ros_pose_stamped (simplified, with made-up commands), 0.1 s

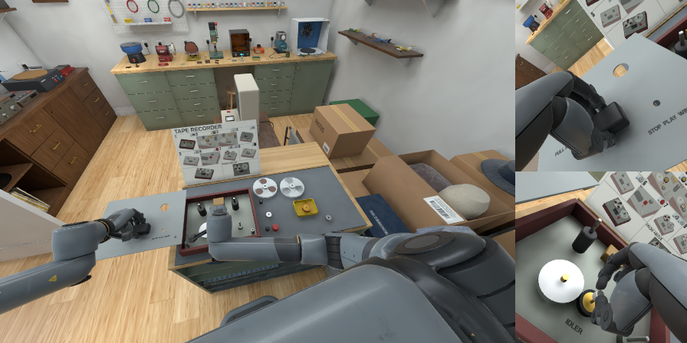R 470 23 70, 0 0 -100, 100 -4 0, 1, tips 17 33 108, 25 56 109, 6 45 63, -14 42 56. L 504 294 153, -1 0 -100, -99 14 1, 29, tips 16 -24 123, 25 -69 125, 6 -69 124, -15 -70 121. Base. Head -19 49. Camera 125 -25 753, 62 -22 -75, -33 -94 0
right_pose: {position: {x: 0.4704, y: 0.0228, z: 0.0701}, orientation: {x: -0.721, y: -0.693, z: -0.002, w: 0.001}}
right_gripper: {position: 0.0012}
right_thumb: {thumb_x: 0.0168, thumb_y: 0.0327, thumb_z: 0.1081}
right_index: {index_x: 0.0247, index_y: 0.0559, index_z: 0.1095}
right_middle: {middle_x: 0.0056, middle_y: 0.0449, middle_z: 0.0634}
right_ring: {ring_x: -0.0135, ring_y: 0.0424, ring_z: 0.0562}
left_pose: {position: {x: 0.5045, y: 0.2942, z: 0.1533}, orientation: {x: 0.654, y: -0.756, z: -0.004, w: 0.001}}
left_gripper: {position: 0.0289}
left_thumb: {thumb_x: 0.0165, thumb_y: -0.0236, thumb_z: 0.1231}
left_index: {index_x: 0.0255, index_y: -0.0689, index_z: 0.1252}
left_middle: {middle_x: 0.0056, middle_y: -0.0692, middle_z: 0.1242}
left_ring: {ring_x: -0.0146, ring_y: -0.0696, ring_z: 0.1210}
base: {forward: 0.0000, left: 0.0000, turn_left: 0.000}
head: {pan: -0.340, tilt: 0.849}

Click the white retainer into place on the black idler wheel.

right_pose: {position: {x: 0.4729, y: 0.0264, z: 0.0650}, orientation: {x: -0.721, y: -0.693, z: -0.002, w: 0.001}}
right_gripper: {position: 0.0000}
right_thumb: {thumb_x: 0.0183, thumb_y: 0.0413, thumb_z: 0.1045}
right_index: {index_x: 0.0237, index_y: 0.0480, index_z: 0.1050}
right_ring: {ring_x: -0.0133, ring_y: 0.0417, ring_z: 0.0567}
left_pose: {position: {x: 0.5043, y: 0.2939, z: 0.1556}, orientation: {x: 0.654, y: -0.756, z: -0.002, w: -0.002}}
left_gripper: {position: 0.0141}
left_thumb: {thumb_x: 0.0236, thumb_y: -0.0725, thumb_z: 0.0972}
left_index: {index_x: 0.0225, index_y: -0.0373, index_z: 0.1120}
left_middle: {middle_x: 0.0056, middle_y: -0.0511, middle_z: 0.1157}
left_ring: {ring_x: -0.0165, ring_y: -0.0630, ring_z: 0.1192}
